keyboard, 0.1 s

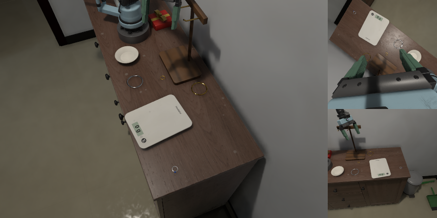R -31 545 703, -14 92 -36, -93 1 37, 94. Camera 853, -3 84 55, 100 3 0

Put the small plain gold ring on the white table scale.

> x40
